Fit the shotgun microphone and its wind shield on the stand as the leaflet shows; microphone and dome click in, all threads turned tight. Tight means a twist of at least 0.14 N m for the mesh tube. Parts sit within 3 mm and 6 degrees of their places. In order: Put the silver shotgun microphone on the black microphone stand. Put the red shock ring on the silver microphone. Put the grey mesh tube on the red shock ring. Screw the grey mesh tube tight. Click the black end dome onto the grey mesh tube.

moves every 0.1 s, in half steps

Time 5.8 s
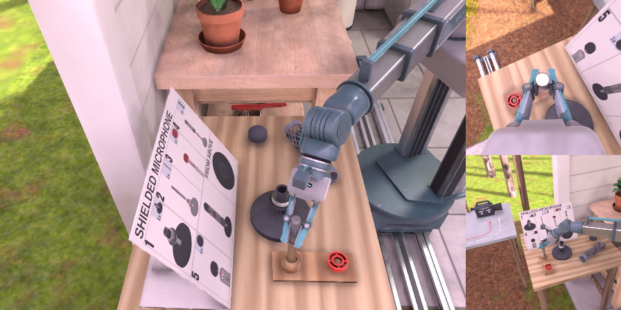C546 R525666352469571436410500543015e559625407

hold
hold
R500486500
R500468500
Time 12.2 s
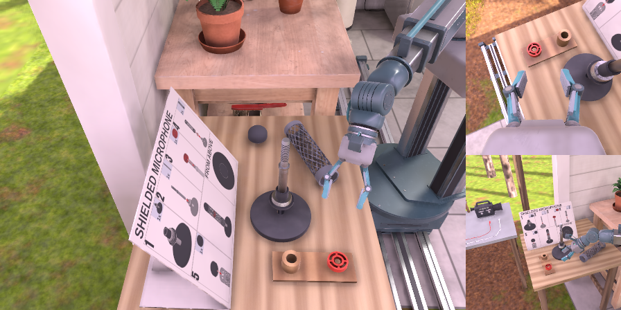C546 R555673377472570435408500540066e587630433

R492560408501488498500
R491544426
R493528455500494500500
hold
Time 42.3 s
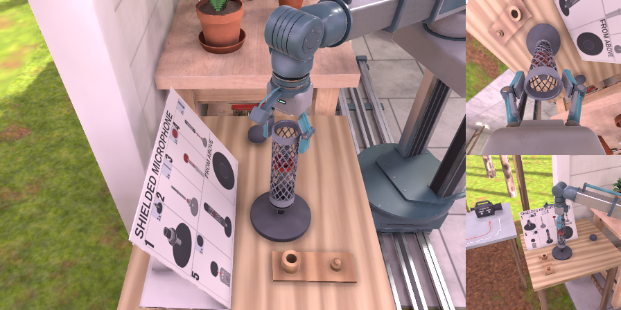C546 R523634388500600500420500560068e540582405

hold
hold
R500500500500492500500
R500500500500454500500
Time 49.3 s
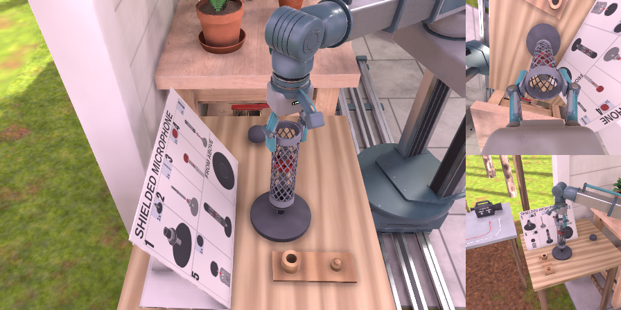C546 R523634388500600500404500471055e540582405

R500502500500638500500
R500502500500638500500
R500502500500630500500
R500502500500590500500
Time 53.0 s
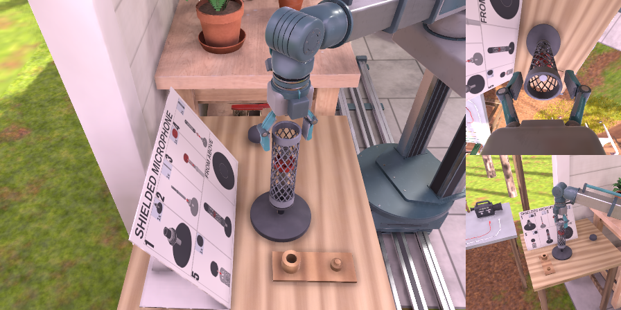C546 R523635388500600500591500541077e540582405

R500500500500364500500
R500498500500364500500
R500498500500364500500
R500500500500364500500
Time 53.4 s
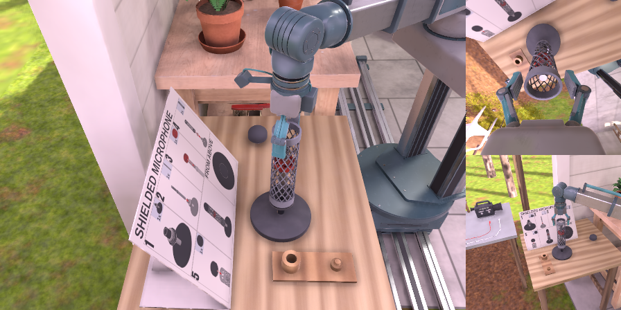C546 R523634389500600500530500595077e540582406

R500500500500364500500
R500500500500370500500
R500500500500410500500
R500500500500454500500
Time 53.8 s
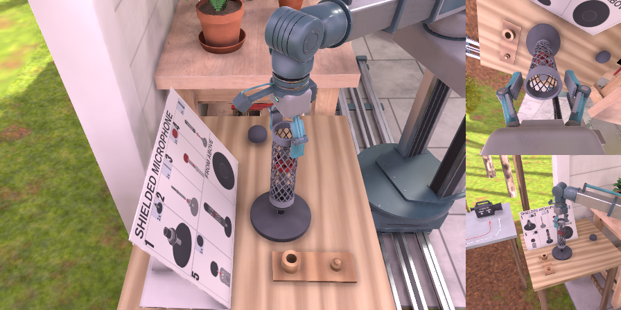C546 R523634389500600500456500590077e540582406

hold
R500500500500498500460
R500500500500500500460
R500500500500500500460
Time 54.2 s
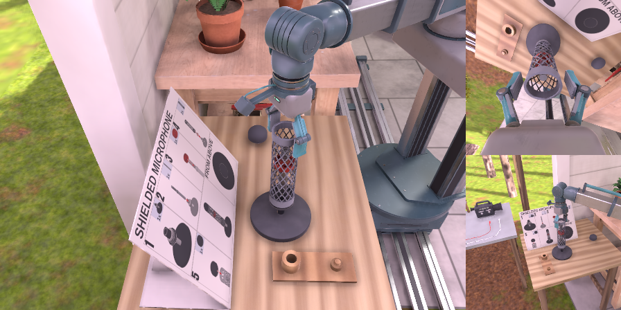C546 R523634389500600500451500587077e540582406

hold
R500500500500500500460
R500500500500500500460
R500500500500500500490
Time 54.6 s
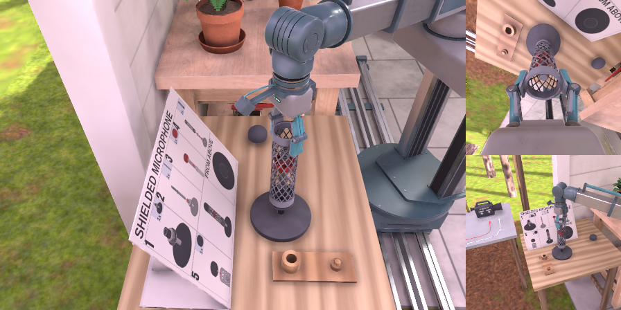C546 R523634388500600500451500587056e540582406

R500500500500500500490
R500500500500508500490
R500500500500546500500
R500500500500588500500
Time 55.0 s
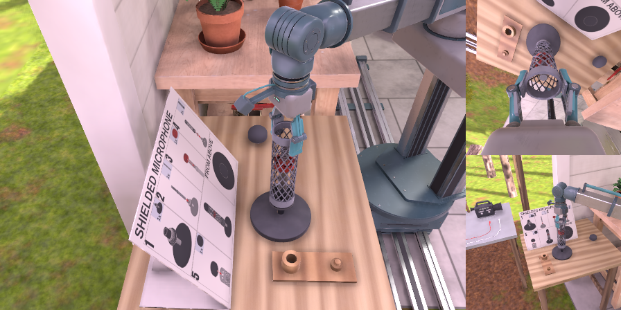C546 R523634388500600500454500589055e540582406

R500502500500618500500
R500502500500628500500
R500502500500632500500
R500502500500632500500
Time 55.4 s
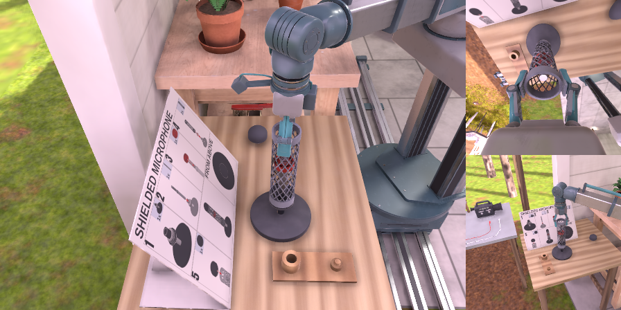C546 R523634388500600500531500595055e540582405

R500502500500632500500
R500502500500632500500
R500502500500632500500
R500502500500632500500
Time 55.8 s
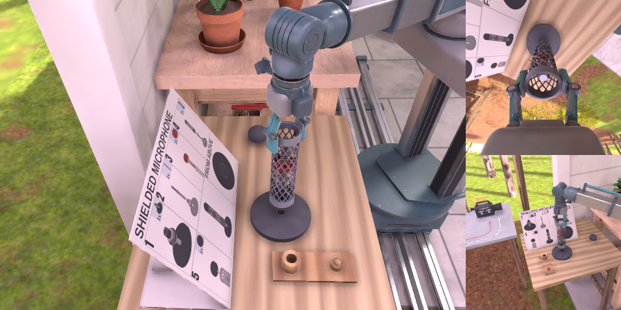C546 R523635388500600500590500543055e540582405

R500502500500632500500
R500502500500632500500
R500502500500632500500
R500502500500632500500
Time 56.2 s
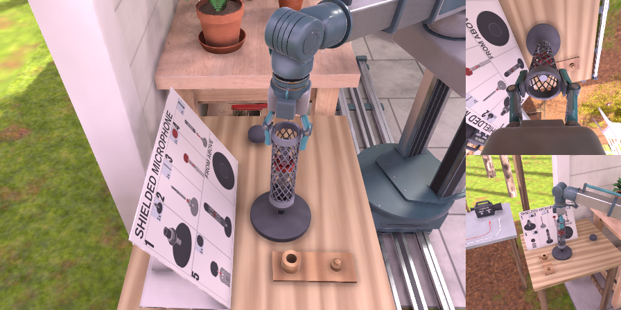C546 R523635388500600500594500465055e540583405

R500502500500632500500
R500502500500632500500
R500502500500634500500
R500502500500634500500
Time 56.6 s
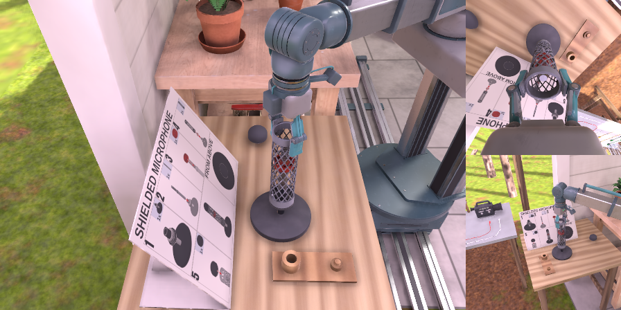C546 R523635388500600500539500408055e540583406

R500502500500632500500
R500502500500632500500
R500502500500632500500
R500502500500632500500
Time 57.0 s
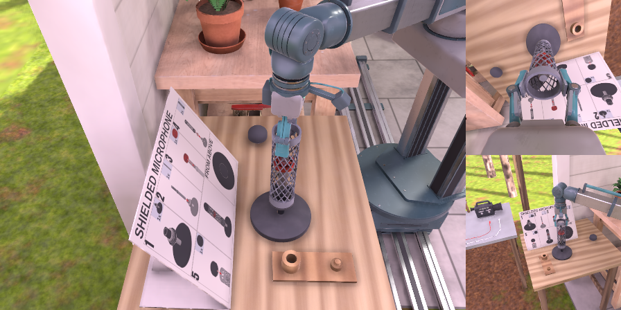C546 R523635388500600500460500409055e540583406

R500502500500632500500
R500502500500632500500
R500502500500632500500
R500502500500632500500
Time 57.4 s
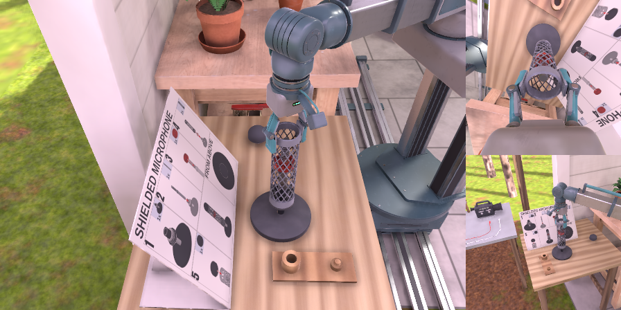C546 R523635388500600500406500466055e540583406

R500502500500632500500
R500502500500624500500
R500502500500588500500
R500502500500546500500
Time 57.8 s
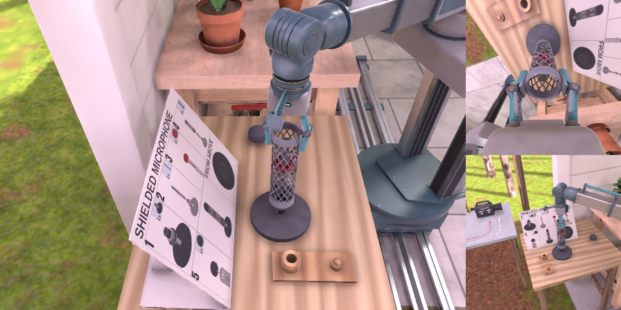C546 R523635388500600500405500532055e540583406

hold
hold
hold
R500502500500506500521
hold
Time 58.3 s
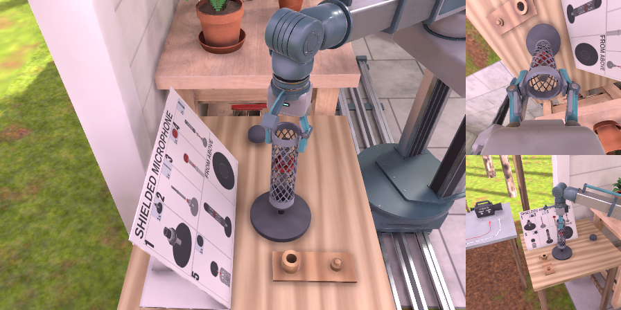C546 R523635388500600500409500541055e540583406

hold
hold
hold
hold
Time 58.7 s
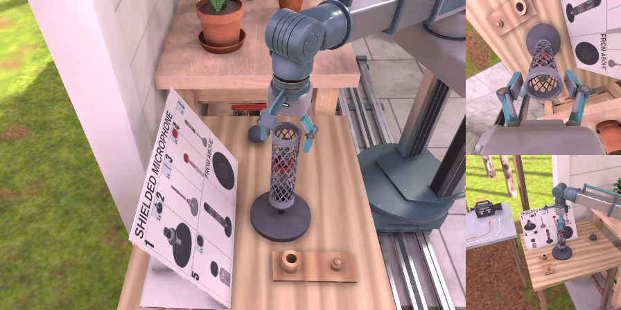C546 R523635389500600500410500543076e540583406

R500500500500494500500
R500500500500454500500
R500500500500410500500
R500500500500380500500
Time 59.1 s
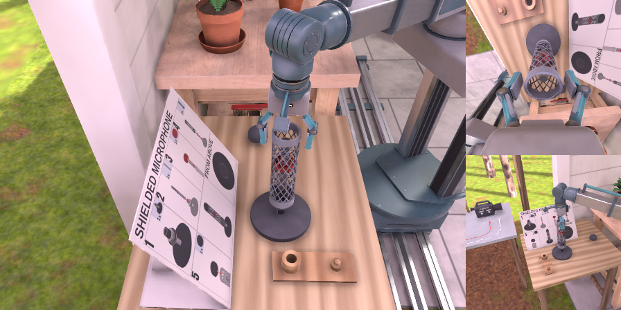C546 R523635388500600500401500511076e540583406

R500500500500368500500
R500500500500366500500
R500500500500366500500
R500500500500366500500
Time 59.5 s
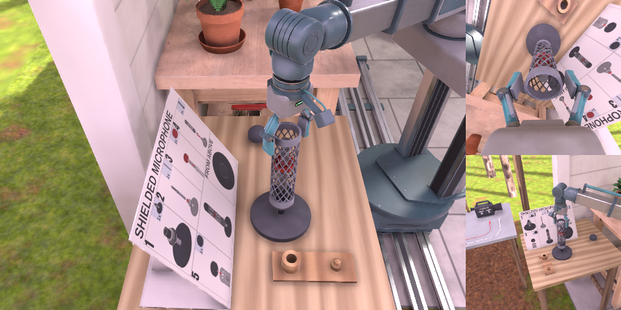C546 R523635389500600500424500435076e540583406

R500500500500366500500
R500500500500364500500
R500500500500364500500
R500500500500364500500
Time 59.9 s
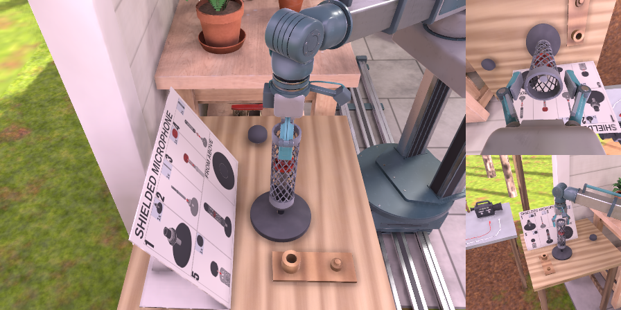C546 R523635389500600500497500400076e540583406

R500500500500366500500
R500500500500366500500
R500500500502366501500
R500500500502366501500
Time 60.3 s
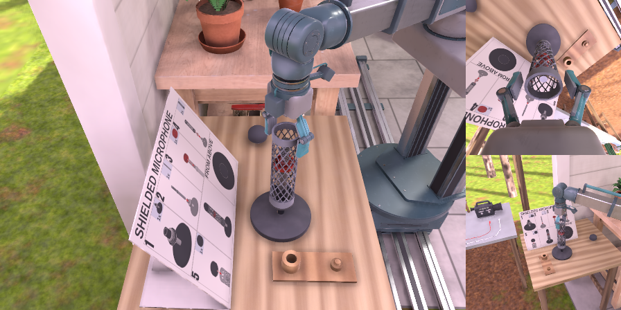C546 R523635389500600500571500430076e540583406

R500500500500366500500
R500500500500364500500
R500500500500364500500
R500500500500364500500
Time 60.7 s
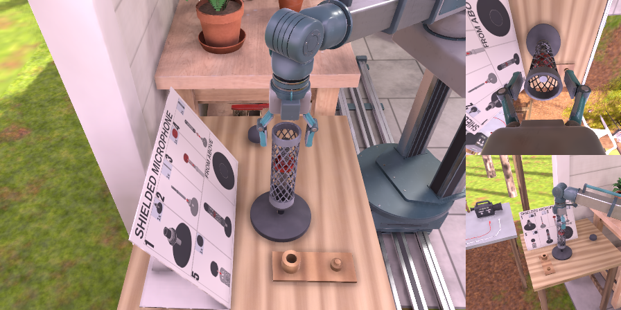C546 R523635389500600500600500505076e540583406

R500500500500366500500
R500500500500366500500
R500500500500366500500
R500500500500366500500
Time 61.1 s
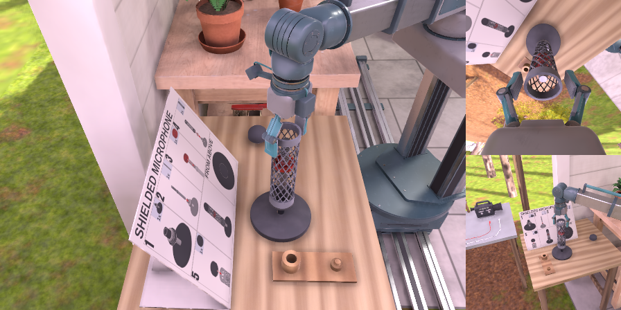C546 R523635389500600500572500570076e540583406

R500500500500366500500
R500500500500364500500
R500498500500372500500
R500482500500410500500
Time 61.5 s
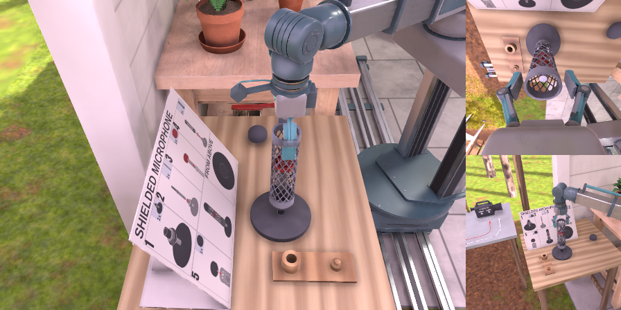C546 R523635389500600500490500599076e540583406

R500462500
R500428504501488503500
R500404516500500504500
R500416553500508512500
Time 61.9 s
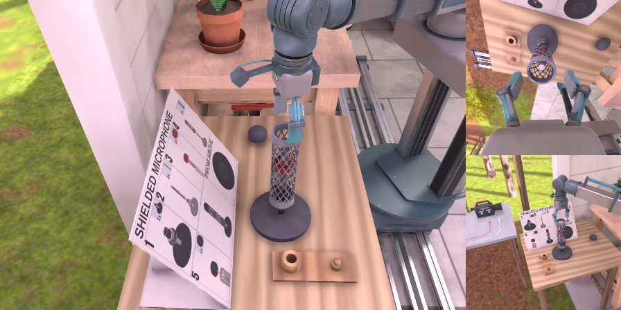C546 R523622390498600500479500598076e541574406

R498450593501516519503
R498494621503520527500
R497526627504522530500
R497554618503524531500
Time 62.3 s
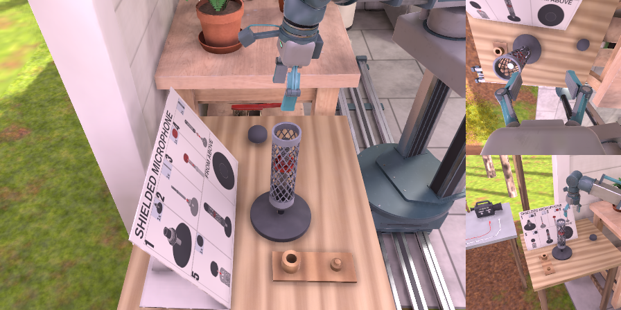C546 R522621410483598502491496600079e548571422

R497576606503524531500
R497592595503524531500
R499600587504522530503
R498606580504522530500
